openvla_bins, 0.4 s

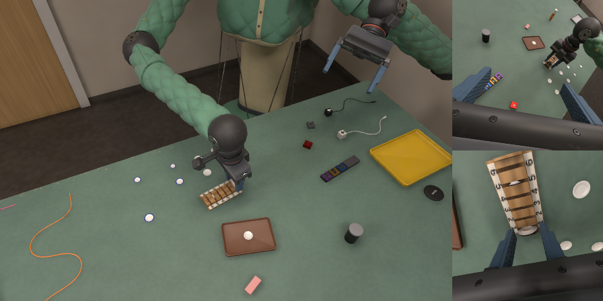R 23 86 894, 9 60 79, -54 -64 55, 38. L 312 -184 817, -47 88 -1, -88 -47 11, 110. Camera 766, 0 -65 -76

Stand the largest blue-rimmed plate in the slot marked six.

128 128 129 129 128 128 62 128 128 128 128 128 128 255
